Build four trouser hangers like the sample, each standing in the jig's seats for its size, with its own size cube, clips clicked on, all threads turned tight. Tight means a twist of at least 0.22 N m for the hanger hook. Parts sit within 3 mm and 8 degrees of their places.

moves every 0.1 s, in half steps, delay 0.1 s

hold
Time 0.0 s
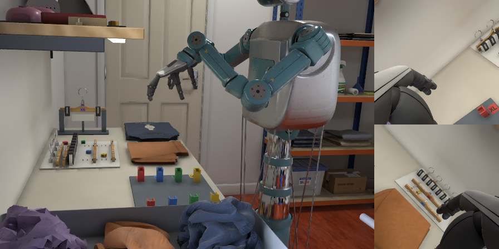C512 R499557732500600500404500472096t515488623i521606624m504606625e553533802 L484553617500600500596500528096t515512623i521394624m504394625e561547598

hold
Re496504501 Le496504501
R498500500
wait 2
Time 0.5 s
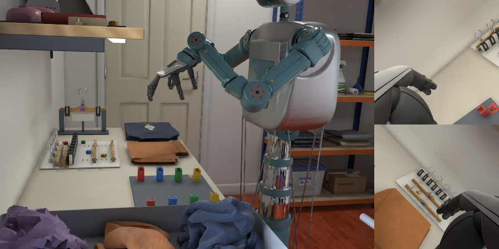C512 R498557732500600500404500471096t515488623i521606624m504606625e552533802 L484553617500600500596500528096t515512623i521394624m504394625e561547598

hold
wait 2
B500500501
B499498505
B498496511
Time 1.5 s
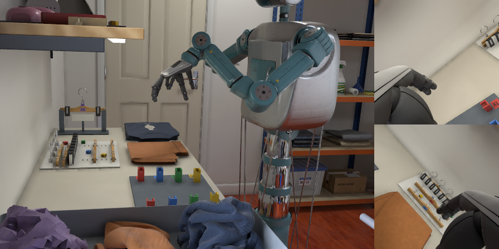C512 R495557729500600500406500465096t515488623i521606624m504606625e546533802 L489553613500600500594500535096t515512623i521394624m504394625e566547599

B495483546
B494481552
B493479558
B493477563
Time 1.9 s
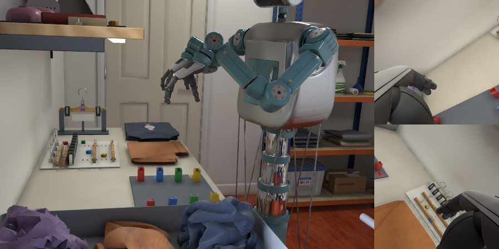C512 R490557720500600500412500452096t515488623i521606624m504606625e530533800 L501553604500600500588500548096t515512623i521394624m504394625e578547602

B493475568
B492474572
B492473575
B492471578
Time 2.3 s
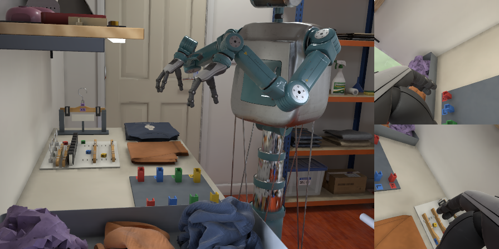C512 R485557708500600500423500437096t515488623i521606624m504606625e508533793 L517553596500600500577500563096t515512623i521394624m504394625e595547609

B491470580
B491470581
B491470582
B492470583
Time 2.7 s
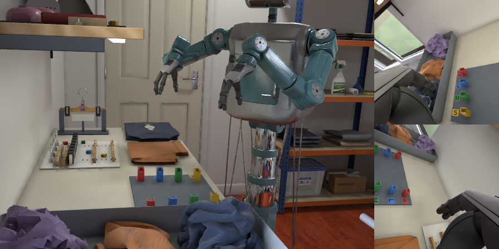C512 R482557692500600500440500420096t515488623i521606624m504606625e484533779 L540553591500600500560500580096t515512623i521394624m504394625e613547622

B492470583
B492470582
B491470580
B491471578
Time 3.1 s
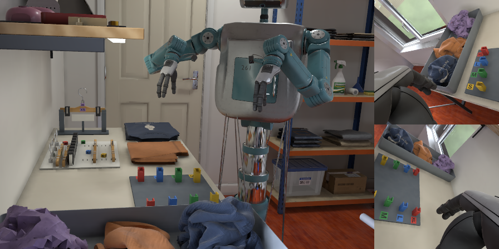C512 R484557672500600500465500406096t515488623i521606624m504606625e463533759 L568553591500600500535500594096t515512623i521394624m504394625e627547639

B492473575
B493474572
B493475567
B493477562
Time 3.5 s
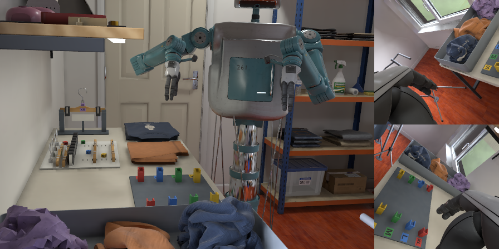C512 R490557657500600500488500401096t515488623i521606624m504606625e449533737 L589553597500600500513500599096t515512623i521394624m504394625e637547658

B493479557
B494481552
B495484547
B495486540
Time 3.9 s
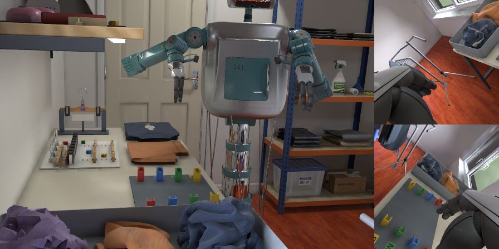C512 R495557647500600500505500400096t515488623i521606624m504606625e442533718 L604553605500600500496500600096t515512623i521394624m504394625e640547673

B496488533
B497491526
B498493519
B498496512
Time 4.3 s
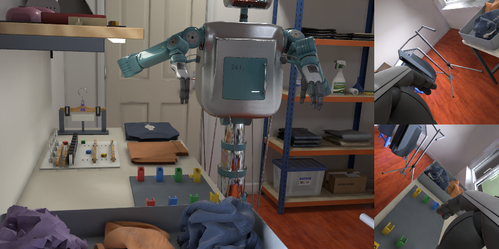C512 R500557641500600500514500401096t515488623i521606624m504606625e440533706 L612553611500600500486500599096t515512623i521394624m504394625e642547683

hold
hold
hold
hold
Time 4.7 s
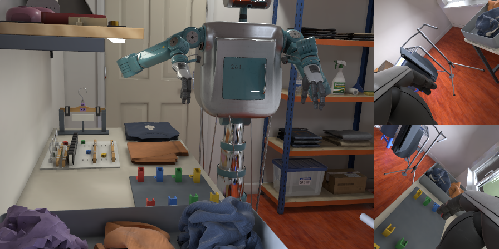C512 R501557641500600500515500401096t515488623i521606624m504606625e439533704 L613553611500600500485500599096t515512623i521394624m504394625e642547685

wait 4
Ri501500500
Ri502500500m501500500
Rm502500500
Rm502500500
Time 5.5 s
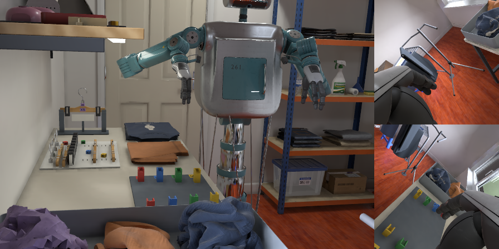C512 R501557641500600500515500401096t515488623i523605624m505606625e439533704 L613553611500600500485500599096t515512623i521394624m504394625e642547685

hold
Ri501500500
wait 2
R500504500 L500506500
R500518498e496508499 L500518500e490524499
R500538498e489514495 L500536500e484546498
R499554496502500500500e491528495 L500552498e482560498
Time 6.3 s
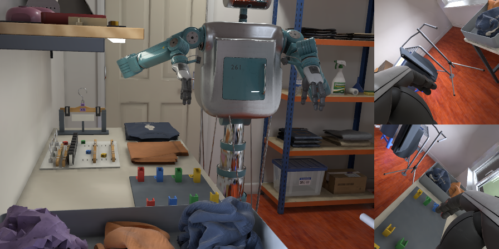C512 R501559641500600500515500401096t515488623i524605624m506606625e439534704 L613555611500600500485500599096t515512623i521394624m504394625e641549685

R499562494504500499500e498540496 L500556498e484560502
R501558496e501546496 L500550500e486556500
R502552498502500502500e501546494 L500544502e488554498
R500542498502500502500e501540492 L500534502e487548492
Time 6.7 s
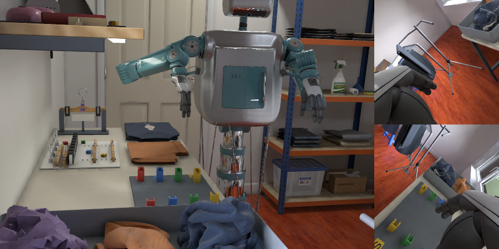C512 R501569640500600502515502401096t515488623i524605624m506606625e438541703 L613565611500600500485500599096t515512623i521394624m504394625e638562685

R500526498502500500500e499528492 L500518500e487534490
Le489514493
R500498500
hold
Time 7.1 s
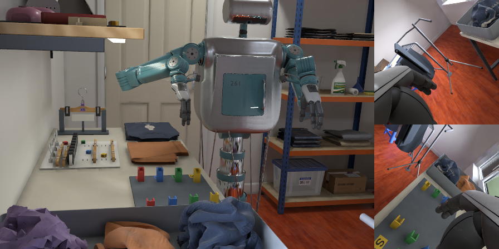C512 R501577639499600503515503401096t515488623i524605624m506606625e438547702 L613570611500600500485500599096t515512623i521394624m504394625e635569684

L500502500
hold
R492504497500504500500t500503501i500493501m500496500
R467512494502514500500t500509501i500487501m500491500
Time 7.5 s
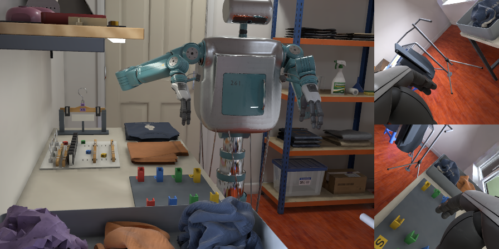C512 R501576640499600503515503401096t515488623i524605624m506606625e438547702 L613570611500600500485500599096t515512623i521394624m504394625e635569684

R438520486502524500500t500511501i500486501m500488500
R416524470502528498500t500512500i500488500m500488500
R405526466502530498500t500511500i500489500m500488500
R400528492502534498500t500512500i500489500m500488500e508536560
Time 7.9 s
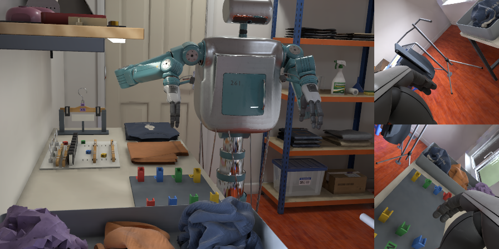C512 R490580636501600504501504400078t515499624i524590626m506595625e436545708 L613570611500600500485500599096t515512623i521394624m504394625e635569684

R399528527502536500500t500514500i500489500m500488500e517552583
R400530551502536500500t500512500i500488500m500488500e524552596
R405528558502534500500t500511500i500488500m500488500
R410530566504534499500t500510500i500494500m500488500
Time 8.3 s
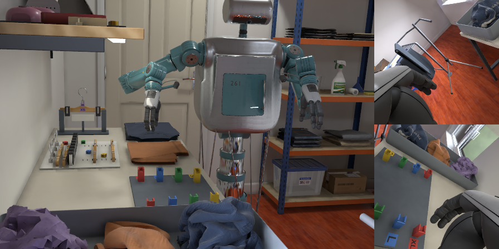C512 R469586639504600505477506403049t515514624i524577626m506580625e439554723 L613570611500600500485500599096t515512623i521394624m504394625e635569684

R414528571504536499500t500509500i500494500m500493500
R419528579504536499500t500504500m500495500
R426528584502534500500t500503500m500497500
R433530589502534500500t500501500m500499500
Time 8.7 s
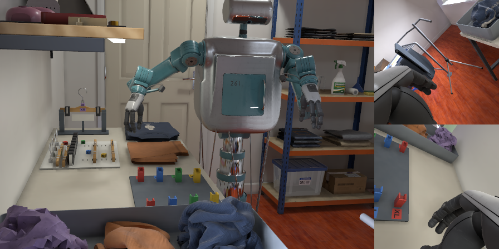C512 R451591654507600506453508412029t515524625i524568626m506569625e447561743 L613570611500600500485500599096t515512623i521394624m504394625e635569684

R439530592504536499500t500505499i500497499m500497499e550502580
R447532593504538499500t500503500i500499500m500499500e554498574
R453532593504540499500t500503499i500498499m500498499
R457532590504540499500t500500501i500501500m501500500
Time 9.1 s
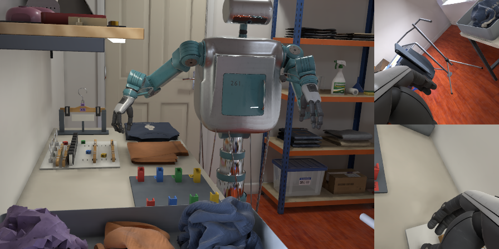C512 R438598673509599505433510427023t515527624i524565625m506566625e458562760 L613570611500600500485500599096t515512623i521394624m504394625e635569684

R460532586504538499500
R462532579504538498500t500499500
R465530571504540498500
R469526558504540498500
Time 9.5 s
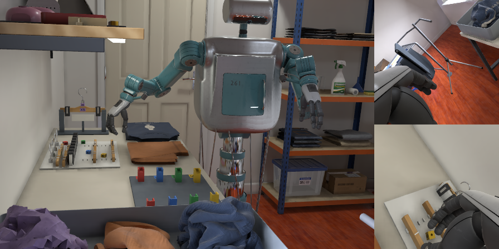C512 R429604692512599505415513449023t515527625i524566625m507566625e470563770 L613570611500600500485500599096t515512623i521394624m504394625e635569684

R476522545504538499500
R479522541504532499500
R479528539502526500500
R475536538502514500500
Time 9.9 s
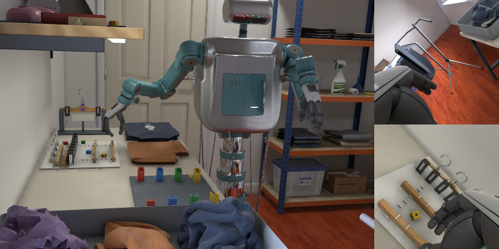C512 R424609702514599503405515474024t515527624i524566625m507566625e476565771 L613570611500600500485500599096t515512623i521394624m504394625e635569684

R476538531
R486524518
hold
R500500500
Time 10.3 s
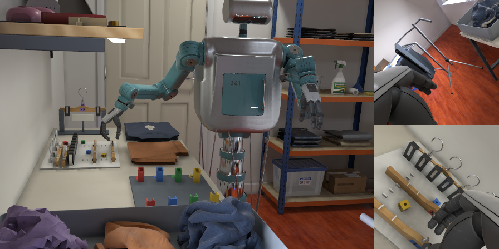C512 R420616709515599503403515480024t515527624i524566625m507566625e478566772 L613570611500600500485500599096t515512623i521394624m504394625e635569684

hold
hold
R500524500
R498546502
R498552502
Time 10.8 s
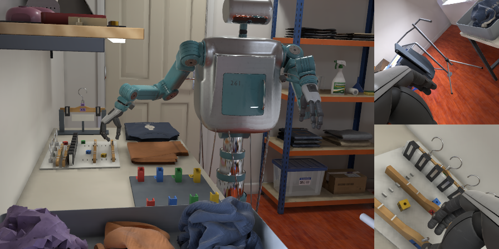C512 R420617709515599503403515480024t515527624i524566625m507566625e479567772 L613570611500600500485500599096t515512623i521394624m504394625e635569684

R500542502498500500500
R500526500
hold
hold
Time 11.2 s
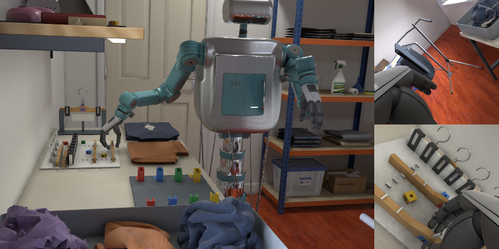C512 R419626709515599503403515480024t515527624i524566625m507566625e481569770 L613570611500600500485500599096t515512623i521394624m504394625e635569684

Rt500502500i500498500m499498500
Rt500504500i500496500m499496500
Ri500496500
Rt500504500i500496500m500496500
Rt500503500i500496500m500496500
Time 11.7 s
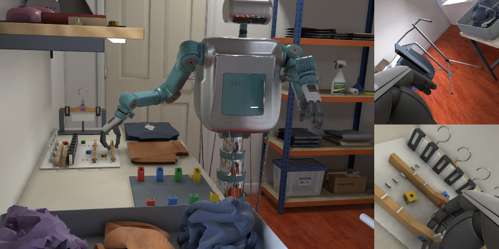C512 R419626709515599503403515480018t515530624i524563625m506563625e481569770 L613570611500600500485500599096t515512623i521394624m504394625e635569684

Rt500503500i500496500m500496500
Rt500503500i500495500m500496500
Rt500503500i500495500m500496500
Rt500499500i499500500m500495500
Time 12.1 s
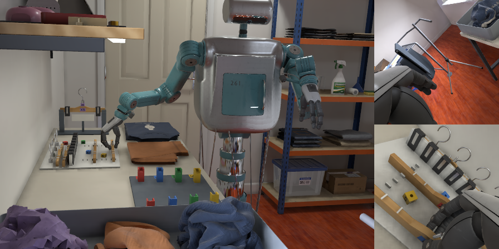C512 R419626709515599503403515480011t515533624i524559625m506559625e481569770 L613570611500600500485500599096t515512623i521394624m504394625e635569684

Rt500503499i499499499m500500499
Rt500508498i499497499m500499499
Rt501511497i499496499m500498498
R502494500t501509498
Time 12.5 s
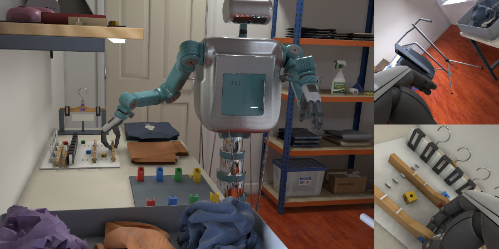C512 R419626709515599503403515480009t515533624i523558625m506558625e481569770 L613570611500600500485500599096t515512623i521394624m504394625e635569684

R500468498i499495498m500495498e489486507
R499438492e477480509
R498420466i500494498e459484493
R498422438e444496469
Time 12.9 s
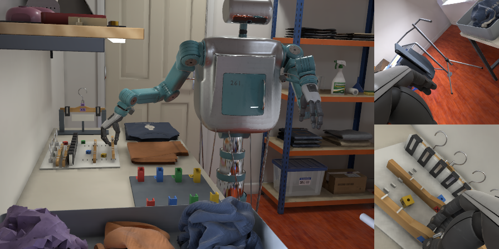C512 R419620708515599503403515480008t516534624i523557625m507557625e479567772 L613570611500600500485500599096t515512623i521394624m504394625e635569684

R505442411e437510446
R515468397e438520427
R522486390e445524416
R526494388e450522410
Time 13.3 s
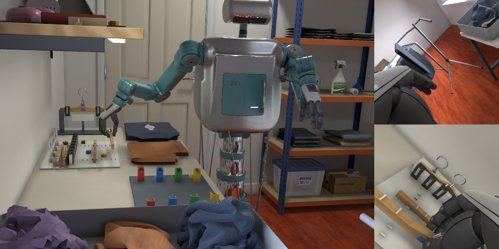C512 R421608692515599503403515480008t516534624i524557625m507557625e467569762 L613570611500600500485500599096t515512623i521394624m504394625e635569684

R532500389
R539500390
R543500394500500500500
R547498397
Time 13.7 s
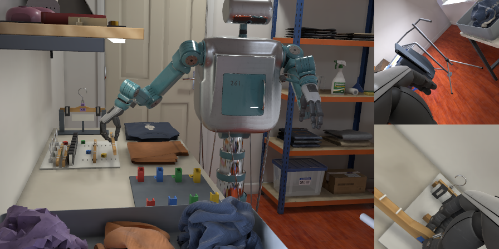C512 R427608669515599503403515480008t516534624i524557625m507557625e458573742 L613570611500600500485500599096t515512623i521394624m504394625e635569684

R554500398
R558500400e496504402
R562498403
R565498405
